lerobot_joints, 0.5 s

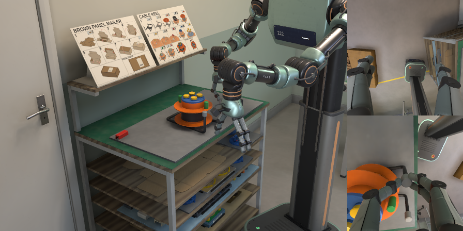R joints -33 47 132 41 -89 -80, 259 -320 149, -2 6 -100, -32 94 6, 12, tips 0 -14 144, 12 14 146, -12 16 146. L joints 53 0 54 0 -107 90, 657 236 269, 0 0 -100, 0 -100 0, 126, tips 0 75 145, 12 -74 147, -12 -74 147. Torso joints 903. Base. Camera 1397 1113 853, -47 -79 -40, -85 52 -4
{"right_j1.pos": -32.5, "right_j2.pos": 46.7, "right_j3.pos": 132.1, "right_j4.pos": 41.3, "right_j5.pos": -88.6, "right_j6.pos": -79.7, "right_grip.pos": 10, "right_thumb_x.pos": 0.0, "right_thumb_y.pos": -14.3, "right_thumb_z.pos": 144.1, "right_index_x.pos": 11.5, "right_index_y.pos": 13.9, "right_index_z.pos": 145.8, "right_middle_x.pos": -11.5, "right_middle_y.pos": 16.0, "right_middle_z.pos": 146.2, "left_j1.pos": 52.8, "left_j2.pos": -0.1, "left_j3.pos": 54.0, "left_j4.pos": -0.1, "left_j5.pos": -106.8, "left_j6.pos": 90.1, "left_grip.pos": 100, "left_thumb_x.pos": 0.0, "left_thumb_y.pos": 75.1, "left_thumb_z.pos": 145.4, "left_index_x.pos": 11.5, "left_index_y.pos": -74.1, "left_index_z.pos": 146.5, "left_middle_x.pos": -11.5, "left_middle_y.pos": -74.1, "left_middle_z.pos": 146.5, "t1.pos": 903.1, "forward.pos": 0.0, "left.pos": 0.0, "turn_left.pos": 0.0}

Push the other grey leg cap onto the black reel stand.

{"right_j1.pos": -32.0, "right_j2.pos": 41.7, "right_j3.pos": 129.4, "right_j4.pos": 37.8, "right_j5.pos": -89.1, "right_j6.pos": -83.9, "right_grip.pos": 0, "right_thumb_x.pos": 0.0, "right_thumb_y.pos": 17.7, "right_thumb_z.pos": 125.1, "right_index_x.pos": 11.5, "right_index_y.pos": -12.0, "right_index_z.pos": 132.8, "right_middle_x.pos": -11.5, "right_middle_y.pos": -13.0, "right_middle_z.pos": 131.2, "left_j1.pos": 52.9, "left_j2.pos": -0.1, "left_j3.pos": 53.8, "left_j4.pos": -0.2, "left_j5.pos": -106.7, "left_j6.pos": 90.1, "left_grip.pos": 100, "left_thumb_x.pos": 0.0, "left_thumb_y.pos": 75.2, "left_thumb_z.pos": 145.4, "left_index_x.pos": 11.5, "left_index_y.pos": -74.1, "left_index_z.pos": 146.5, "left_middle_x.pos": -11.5, "left_middle_y.pos": -74.1, "left_middle_z.pos": 146.5, "t1.pos": 903.1, "forward.pos": 0.1, "left.pos": 0.0, "turn_left.pos": 0.0}
